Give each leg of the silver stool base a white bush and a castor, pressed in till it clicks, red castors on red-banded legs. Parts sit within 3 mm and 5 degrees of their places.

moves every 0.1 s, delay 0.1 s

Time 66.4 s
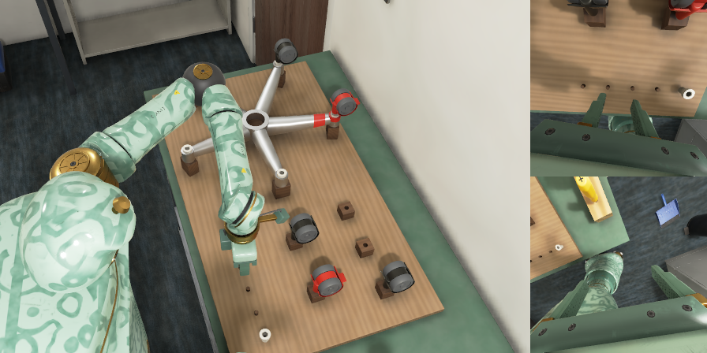C553 R500720301500600499514499401110e491692236 L496771400499600501513501401044e477702468

L518506448499503499500
L517506449500502499500
L515506451500502499500
L512504461e516508464
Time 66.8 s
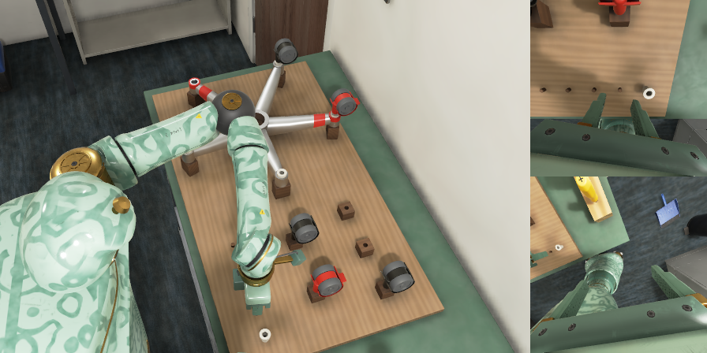C553 R500720301500600499514499401110e491692236 L504774379499600501509501400044e492703448

L509503475
L505501488
hold
hold
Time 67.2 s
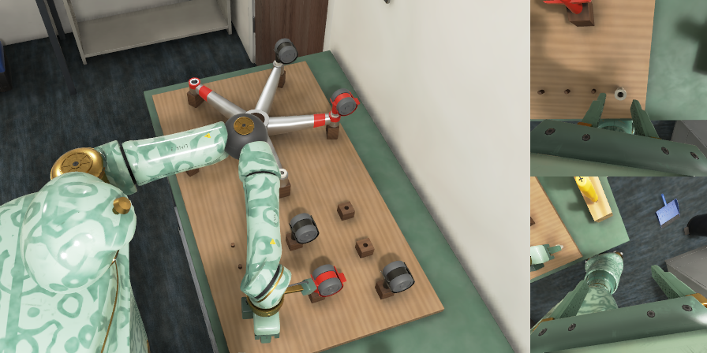C553 R500720301500600500514500401110e491692236 L507776367500600501507501400044e497705436

L500500500
L500501500
L500508500
L499515499
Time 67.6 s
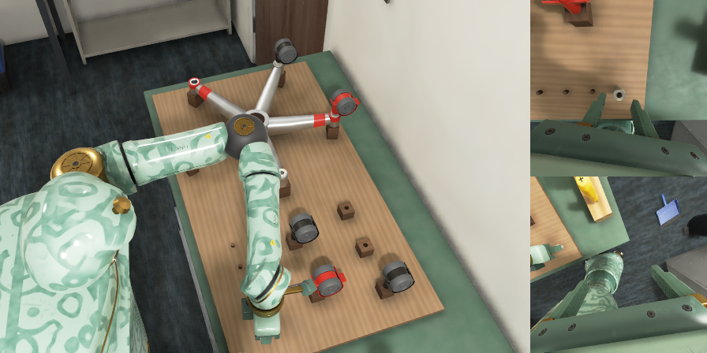C553 R500720301500600500514500401110e491692236 L508776367500600500507500400044e497706436

L499517499
L499514500499500500500
L499509500
L499505500
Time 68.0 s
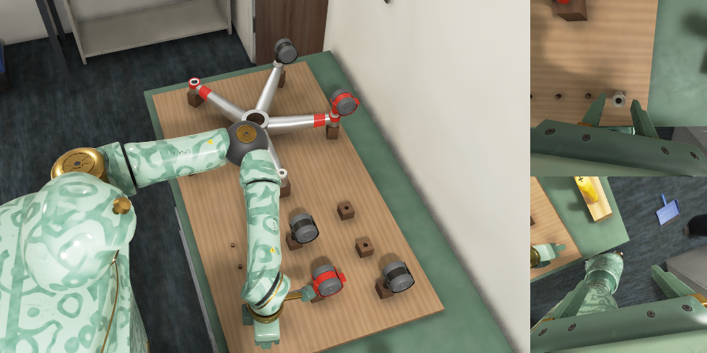C553 R500720301500600500514500401110e491692236 L507783366500600500507500400044e497710436

hold
hold
L500499500500500500460
L500499500500500500460
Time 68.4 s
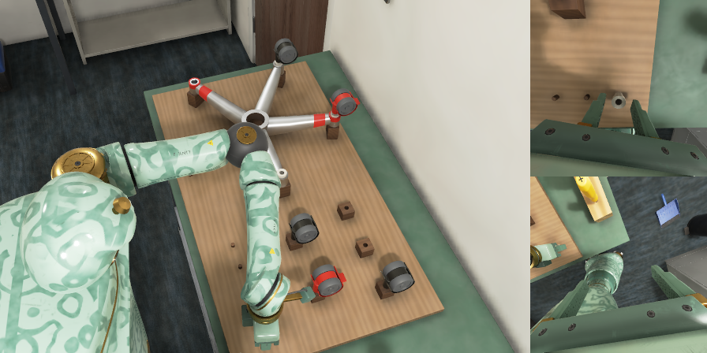C553 R500720301500600500514500401110e491692236 L507783366500600500507500400044e497711436

L500500500500500500464
hold
L499498501
L499488502
L499478504
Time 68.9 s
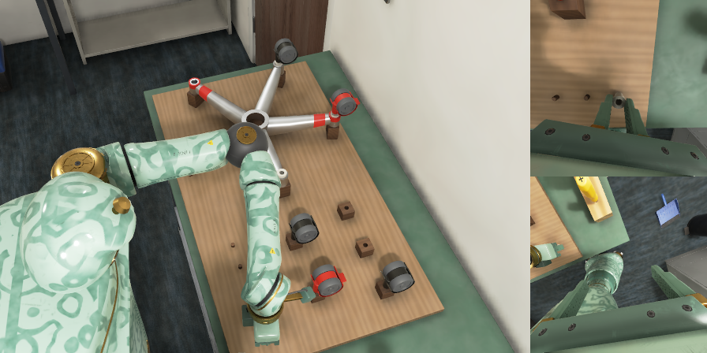C553 R500720301500600500514500401110e491692236 L507783366500600500507500400022e497711436

L496476512
L493479522501499500500
L490485537
L487490548500498501500
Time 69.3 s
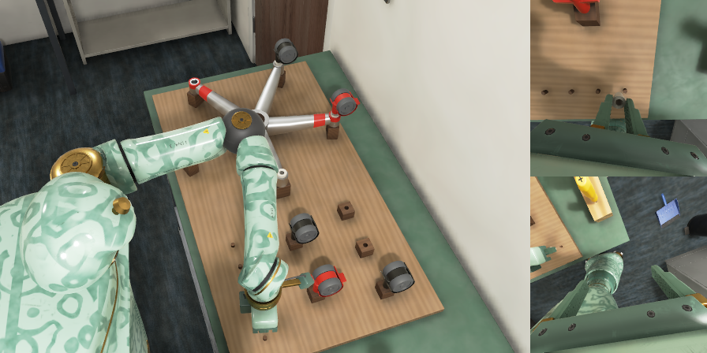C553 R500720301500600500514500401110e491692236 L506775371500600500508500400022e495704441

L485493553500498501500e471498551
L485493553500497501500e467500548
L485493553501497500500
L485493555501497500500
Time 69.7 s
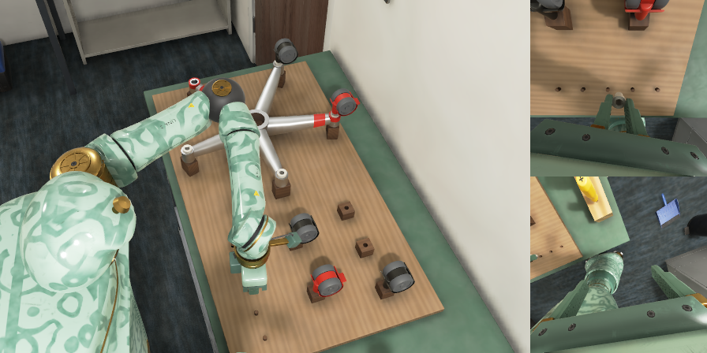C553 R500720301500600500514500401110e491692236 L501771389500600499510499401022e483702461

L485493555
L485493554500498501500
L485493554501497501500
L485493554501497501500
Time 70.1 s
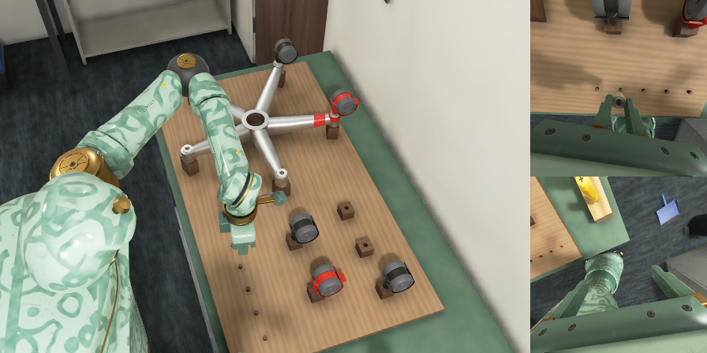C553 R500720301500600500514500401110e491692236 L494768414501600499514499401022e463702479

L485493554501497501500
L486494555
L486494554501498500500
L486493555501497500500
